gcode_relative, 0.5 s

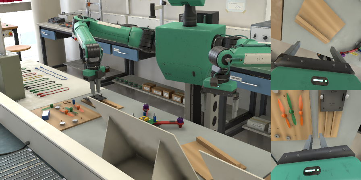R 499 -296 111, 0 0 -100, -100 10 0, 25. L 564 383 171, 0 0 -100, -3 -100 0, 110. Base. Camera 1688 824 680, -76 -56 -33, -58 81 -4

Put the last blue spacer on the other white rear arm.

T1 G91 G1 X3.9 Y-123.5 Z-8.4
T2 G91 G1 X0.0 Y-0.4 Z0.1
